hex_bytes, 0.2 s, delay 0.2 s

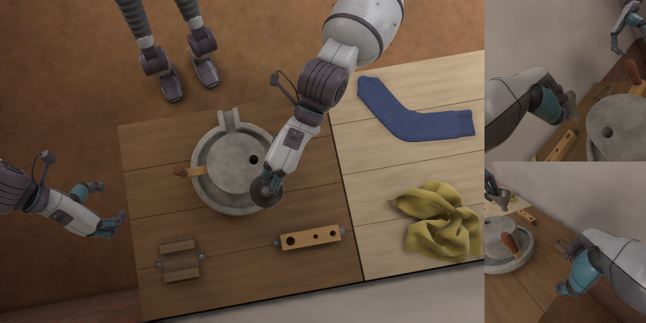R -330 920 33, 24 93 29, 54 12 -83, 62, tips 21 16 153, 30 99 154, 6 99 154. L 63 883 88, -17 88 -44, 36 47 80, 0, tips 22 -45 153, 30 -65 155, 6 -67 155. Camera 1881, 0 99 14, 100 0 0

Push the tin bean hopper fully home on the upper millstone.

8018008018008008007A28008008008008008008008008008F38E37827D9822835FF4800800800800800800800800800
